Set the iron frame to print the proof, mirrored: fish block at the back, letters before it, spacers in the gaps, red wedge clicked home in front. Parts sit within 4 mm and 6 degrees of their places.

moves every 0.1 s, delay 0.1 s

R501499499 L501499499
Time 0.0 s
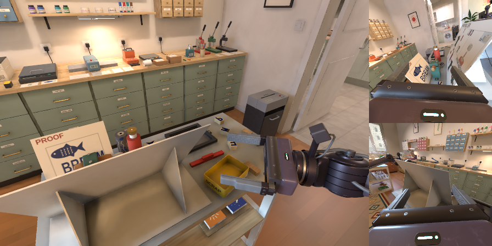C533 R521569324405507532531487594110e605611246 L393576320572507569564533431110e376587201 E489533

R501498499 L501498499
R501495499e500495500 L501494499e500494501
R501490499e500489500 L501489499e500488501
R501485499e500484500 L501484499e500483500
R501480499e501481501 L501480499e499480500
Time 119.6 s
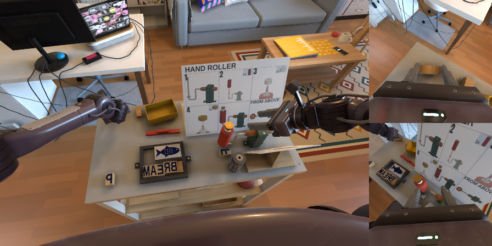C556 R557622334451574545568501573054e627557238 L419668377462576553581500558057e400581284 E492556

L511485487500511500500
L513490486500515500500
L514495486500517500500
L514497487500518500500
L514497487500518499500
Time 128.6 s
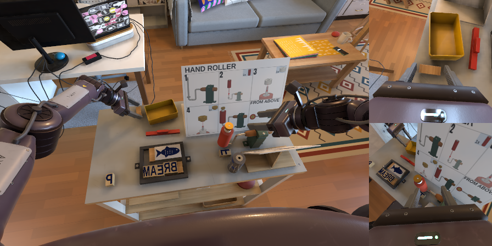C556 R557622334451574545568501573054e627557237 L447669382558580516526500404071e422577297 E492556

hold
hold
hold
L500499496
hold
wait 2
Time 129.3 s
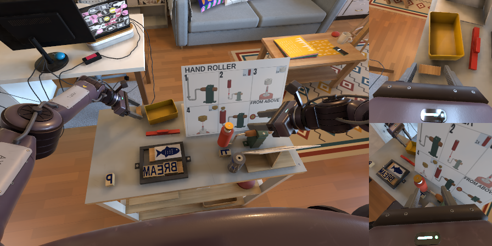C556 R557622334451574545568501573054e627557237 L448669382558580516527500404071e422577297 E492556

L499498497500499500460
L499498497500499500460
L500498497500500500460
L500498497
hold
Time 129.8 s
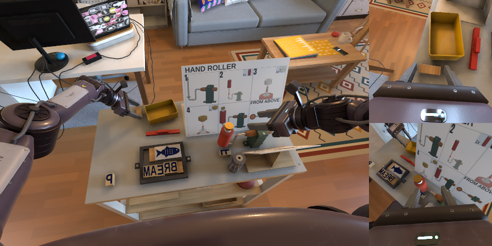C556 R557622334451574545568501573054e627557237 L448669382558580516527500404071e422576298 E492556

L500498497500500500460
L500499497500500500490
L499499497500500500490
L497494496500500500490
L495485493
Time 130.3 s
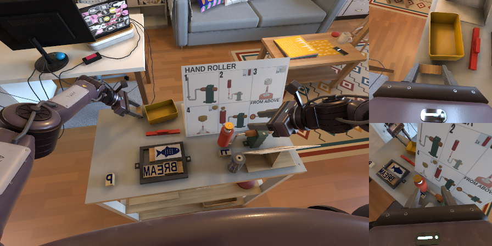C556 R557622334451574545568501573054e627557237 L447669382558580516527500404057e422576298 E492556

L496481484
L502484470500502500500
L508486460500504500500e458484480
L513488453500504499500
L516490449500504499500
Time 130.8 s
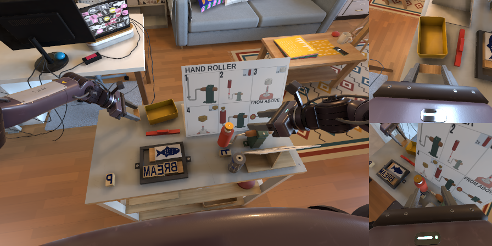C556 R557622334451574545568501573054e627557237 L448661370558580515525500403057e401565291 E492556

L517492448500505499500
L517493448499505499500
L517493449499504500500
L516493449500504500500
L515497452500504500500
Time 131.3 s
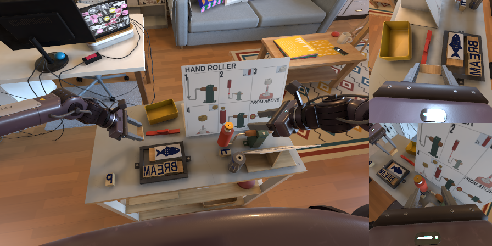C556 R557622334451574545568501573054e627557238 L456657343559580511518500402057e384561278 E492556

L512502460499504499500
L508508474
L503511488500501500500
L501508495
hold
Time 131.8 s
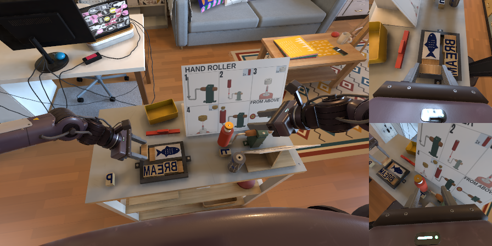C556 R557622335451574545568501573054e627557238 L462659325560580508512500401057e379562271 E492556

hold
hold
hold
hold
hold
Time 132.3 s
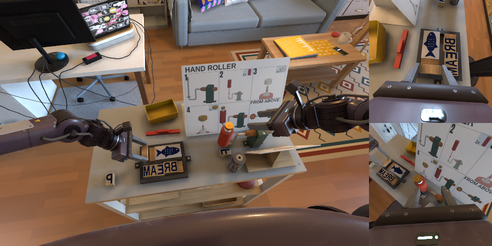C556 R557622334451574545568501573054e627557238 L462660325559580508512500401057e379562271 E492556

hold
hold
L500501501
hold
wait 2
L499503499
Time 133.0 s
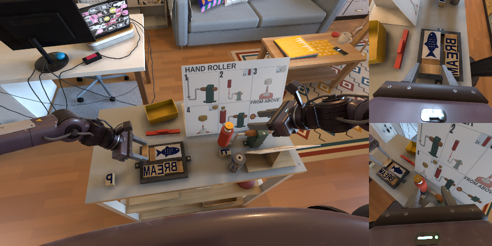C556 R557622334451574545568501573054e627557238 L462660326560580508512500401057e379562272 E492556

L499507499
L500509499
L501508499
L502504500
L502501500
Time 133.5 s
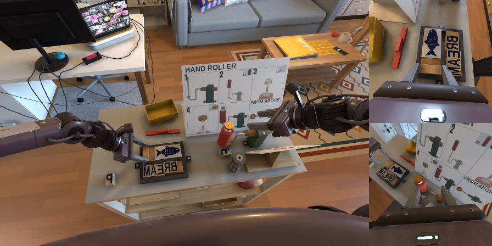C556 R557622334451574545568501573054e627557238 L462664326560580507512500401057e381564273 E492556

L502500499500500499500
L502500499
L502502499
L501504499
L501506498
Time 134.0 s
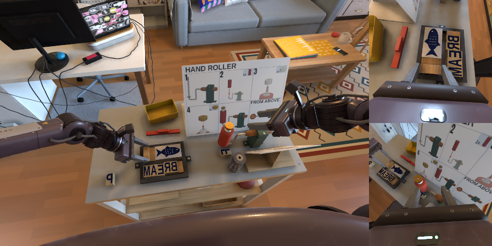C556 R557622334451574545568501573054e627557238 L462665326560580508513500401057e381565273 E492556

L501508499
L501507500
L501503500
L501501500
hold
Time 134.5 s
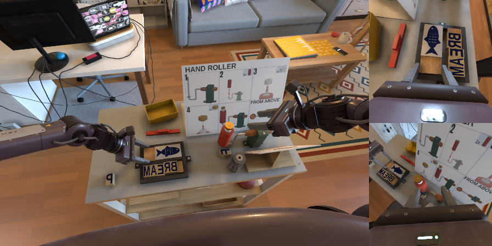C556 R557622335451574545568501573054e627557238 L462668326560580507513500401057e382566274 E492556

hold
hold
L501501500500500500510
hold
hold
hold
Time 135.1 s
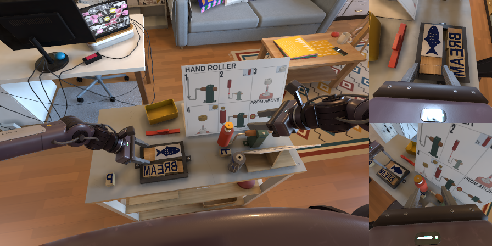C556 R557622335451574545568501573054e627557238 L462668326560580508513500401067e382566274 E492556

L501495499
L501485499
L501481501500496500500
L503486505500489500500
L505492507500484499500e498500497
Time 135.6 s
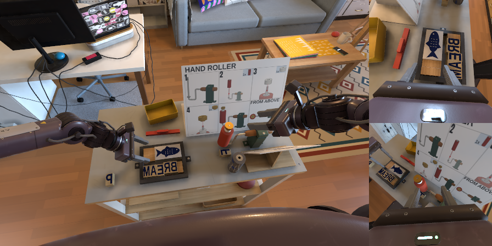C556 R557622334451574545568501573054e627557238 L463662327559580511518500402067e380564272 E492556

L506496509500483499500
L506497510500482500500
L506497510500482500500
L506497509501482499500
L506497508501482499500
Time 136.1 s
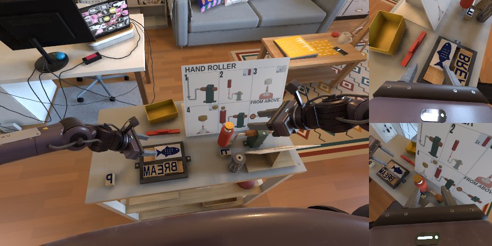C556 R557622334451574545568501573054e627557238 L467660332553579530549500413067e379566270 E492556

L505497508501482500500
L505496509500482500500
L505496509500482500500
L505497508501483500500
L505497509501483500500
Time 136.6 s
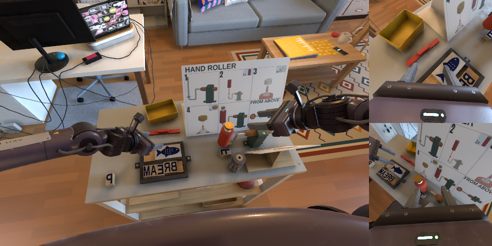C556 R557622334451574545568501573054e627557238 L470659338540579547576500435067e381570272 E492556

L505497508501482500500
L504497508501482500500
L504497508500482500500
L504497508500482500500
L505497507501482500500
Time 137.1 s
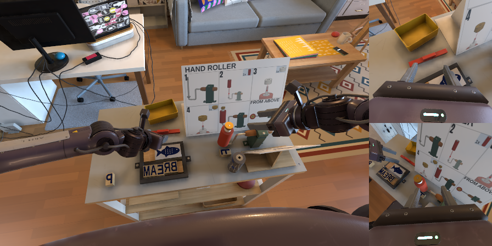C556 R557622334451574545568501573054e627557238 L473657343522579558594500465067e387575277 E492556

L504498507501482500500
L504497508501483500500
L504499507500483500500
L503502507500484500500
L502506508500488500500
